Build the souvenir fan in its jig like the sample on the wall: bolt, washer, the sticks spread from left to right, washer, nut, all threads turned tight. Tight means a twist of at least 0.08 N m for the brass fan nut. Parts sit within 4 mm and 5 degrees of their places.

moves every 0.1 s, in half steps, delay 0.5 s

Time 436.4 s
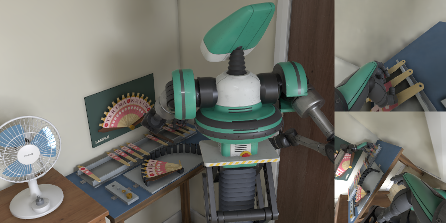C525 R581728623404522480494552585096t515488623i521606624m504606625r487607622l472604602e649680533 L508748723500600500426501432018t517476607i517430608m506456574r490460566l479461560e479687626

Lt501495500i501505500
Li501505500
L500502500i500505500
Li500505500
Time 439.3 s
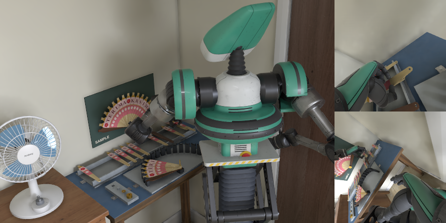C525 R581728623404522480494552585096t515488623i521606624m504606625r487607622l472604602e649680533 L502734698500600501432501427009t518471607i518438609m507456568r490459561l479460556e459689601

L479502396497490501500e456410422
L486502404497492501500e481438417
L488504405498492499500e519484392
L480506398500490500500e546500368
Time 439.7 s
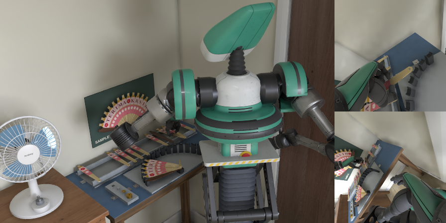C525 R581728623404522480494552585096t515488623i521606624m504606625r487607622l472604602e649680533 L498734674500600501437501422009t518471607i518438609m507456568r490459561l479460556e447680580

L476506401499490502500e558496372
L479508416498492504500e566502390
L485512440499494502500e566512420
L491512466e546512452
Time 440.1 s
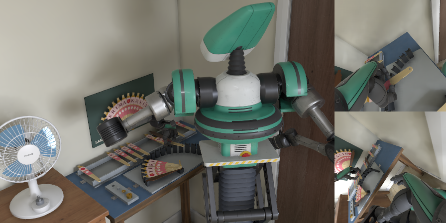C525 R581728623404522480494552585096t515488623i521606624m504606625r487607622l472604602e649680533 L495735654501600500442501419009t518471607i518438609m507456568r490459561l479460556e443668561

L496508486497498501500e524510481
Le509508496
hold
hold
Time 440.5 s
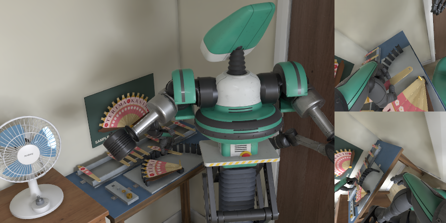C525 R582728622404522480494552585096t515488623i521606624m504606625r487607622l472604602e649680533 L491736637500600501447501415009t518471607i518438609m507456568r490459561l479460556e455669538

hold
hold
L500502500
hold
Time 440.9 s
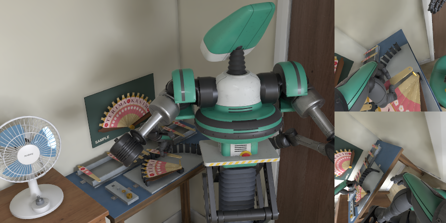C525 R581728623404522480494552585096t515488623i521606624m504606625r487607622l472604602e649680533 L491737635500600500448500415009t518471607i518438609m507456568r490459561l479460556e459670535

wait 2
L501502498500502500500e506506497
L500506496502504501500e512508495
L500510496502504501500e513510493
L500512496502504501500e514510494
L501512498e510510499
L501512498e504504500
L500510500e501504503
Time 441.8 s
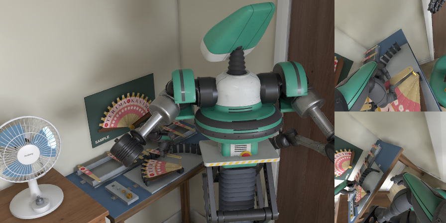C525 R581728623404522480494552585096t515488623i521606624m504606625r487607622l472604602e649680533 L491737635500600500447500415009t518471607i518438609m507456568r490459561l479460556e460671535

L499506502
hold
hold
hold
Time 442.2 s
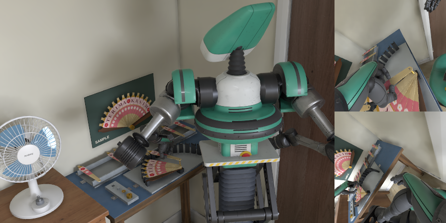C525 R582728622404522480494552585096t515488623i521606624m504606625r487607622l472604602e649680533 L491739634499600501445500417009t518471607i518438609m507456568r490459561l479460556e462673534

L501508498
L501518498
L500526500498500499500
L500528500
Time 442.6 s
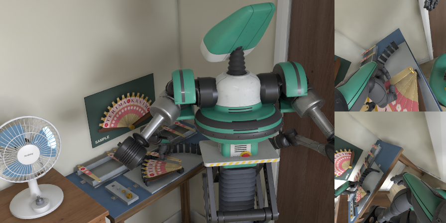C525 R581728623404522480494552585096t515488623i521606624m504606625r487607622l472604602e649680533 L491741634499600501445500417009t518471607i518438609m507456568r490459561l479460556e462673534

L500522500
L500514500t499499499i501503499l500500499
Li500501500l500500499
Lt500501500i500499500l500500501
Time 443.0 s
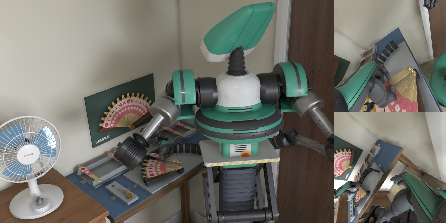C525 R582728622404522480494552585096t515488623i521606624m504606625r487607622l472604602e649680533 L491744634499600501445500417009t518471607i518438609m507456568r490459561l479460556e462674535

Lt500502500l500500501
Lt500503500i499498499
Lt500505500i499494499m500500502r500500502l500500501
Lt499504500i499493500m500500504l500500502
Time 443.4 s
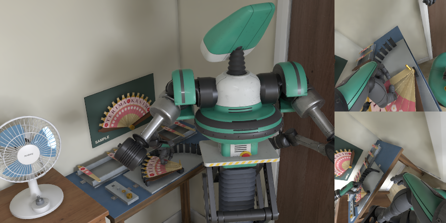C525 R581728623404522480494552585096t515488623i521606624m504606625r487607622l472604602e649680533 L491747634500600500445500417009t518471607i518438609m507456568r490459561l478460555e462675535

Li499495500m500500504r500501503
Lm500500503r500500502
Lm500500502r500500502l501500501
Lr500500502l501501502
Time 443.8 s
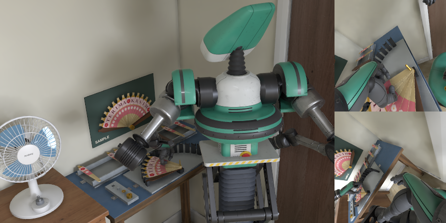C525 R581728623404522480494552585096t515488623i521606624m504606625r487607622l472604602e649680533 L491747634499600500445500417013t518474607i517435608m507456569r490459562l478460556e462675535

Ll500501501
Ll500501501
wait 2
L500494500
L500484500
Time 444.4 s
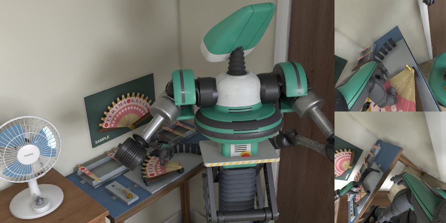C525 R581728623404522480494552585096t515488623i521606624m504606625r487607622l472604602e649680533 L491747634499600500445500417018t517477607i517430608m506456574r490460566l478461560e462675535

L499470502
L495458504500502500500
L486454513501504498500e498500504
L472460526501506498500e499516515
L454474543500510500500e479518539
L439490558498514499500e458514561
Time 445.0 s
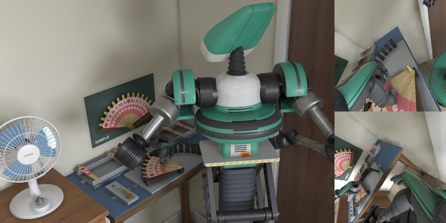C525 R581728623404522480494552585096t515488623i521606624m504606625r487607622l472604602e649680533 L490743634499600500445500417018t517477607i517430608m506456574r490460566l478461560e461674535

L429500569498516499500e448506576
L423506572500516500500e449502582
L423506572500516500500e453496584
L425510571500514500500
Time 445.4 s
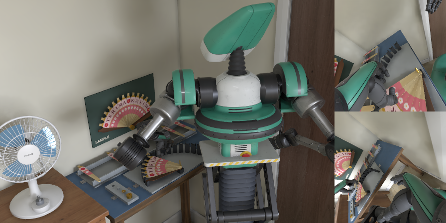C525 R582728622404522480494552585096t515488623i521606624m504606625r487607622l472604602e649680533 L485735639500600501441501419018t517477607i517430608m506456574r490460566l478461560e459675538

L431518565502512501500
L439530558502510501500
L451538549
L462538541500504500500
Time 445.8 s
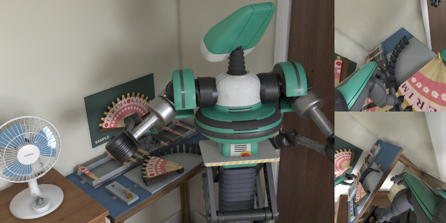C525 R581728623404522480494552585096t515488623i521606624m504606625r487607622l472604602e649680533 L470736654500600500432500427018t517477607i517430608m506456574r490460566l478461560e449676555

L472532530
L479522523
L488512514
L493504508
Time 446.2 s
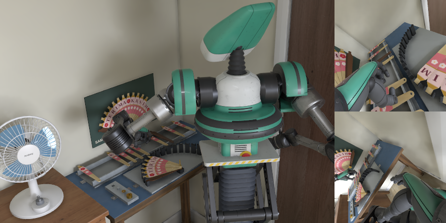C525 R581728623404522480494552585096t515488623i521606624m504606625r487607622l472604602e649680533 L457741666500600500427500432018t517477607i517430608m506456574r490460566l478461560e446677571

L496500503
hold
hold
hold
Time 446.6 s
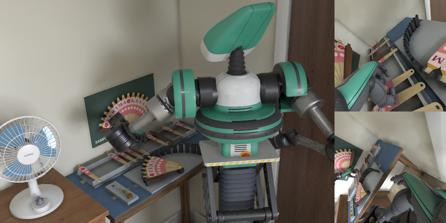C525 R581728623404522480494552585096t515488623i521606624m504606625r487607622l472604602e649680533 L453745672500600500426500432018t517477607i517430608m506456574r490460566l478461560e447680578

hold
L503504499
L505508498
L506516497
L506520497
L504520497
L502514501
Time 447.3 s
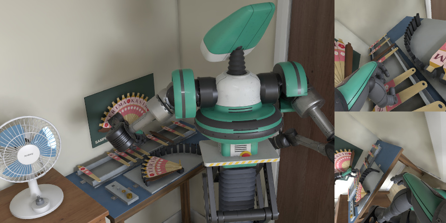C525 R581728623404522480494552585096t515488623i521606624m504606625r487607622l472604602e649680533 L452745672500600500426500432018t517477607i517430608m506456574r490460566l478461560e447680578

hold
L500502500
hold
Lt501495500i501506500
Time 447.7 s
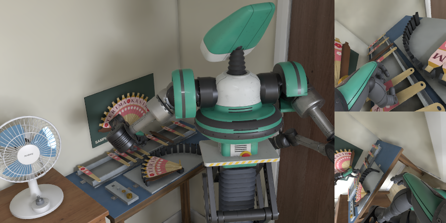C525 R581728623404522480494552585096t515488623i521606624m504606625r487607622l472604602e649680533 L453749671500600500426500432018t517477607i517430608m506456574r490460566l478461560e448682578

hold
Li501506500
Li501506500
Lt500498500i501506500
Lt500498500i500503500
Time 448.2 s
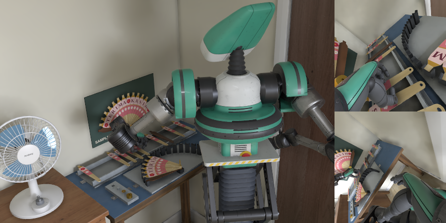C525 R581728623404522480494552585096t515488623i521606624m504606625r487607622l472604602e649680533 L453750672500600500426500432018t517476607i517430608m506456574r490460566l478461560e449682578

Lt500499498i500502498r500500499l500499499
Lm500500497r500500497l501499498
Ll501500497
Lm500500497r500500497l500500497
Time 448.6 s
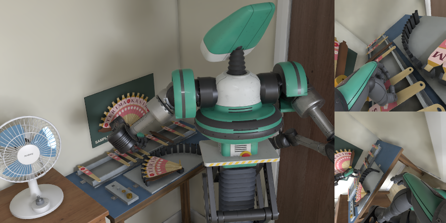C525 R581728623404522480494552585096t515488623i521606624m504606625r487607622l472604602e649680533 L453750672500600500426500432010t518472607i518438609m507456574r490460566l478461560e449682578

Lm500500497
hold
Lr499499499l500499499
L500496500
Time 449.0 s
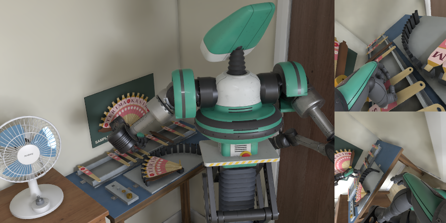C525 R581728623404522480494552585096t515488623i521606624m504606625r487607622l472604602e649680533 L453750672500600500426500432010t518472606i518438608m507456571r491460563l479461557e449682578

L500490500
L500476500
L500460500
L504448497
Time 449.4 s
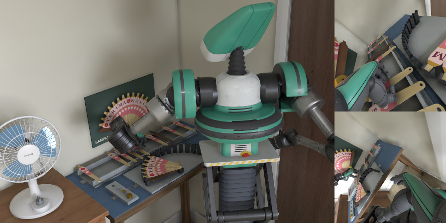C525 R581728623404522480494552585096t515488623i521606624m504606625r487607622l472604602e649680533 L453750672500600500426500432010t518472606i518438608m507456569r490460562l478460556e449682578

L509444491500498500500
L525452479
L544464465500498500500
L562480449500496500500
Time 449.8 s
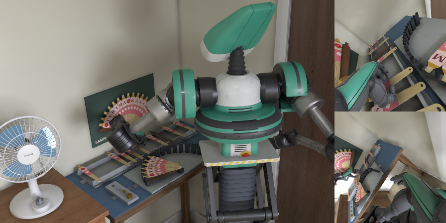C525 R581728623404522480494552585096t515488623i521606624m504606625r487607622l472604602e649680533 L453745671500600500426500432010t518472606i518438608m507456569r490459561l478460555e447680577

L576494439500494500500
L584502432
L588502429500496500500
L587502431500494500500
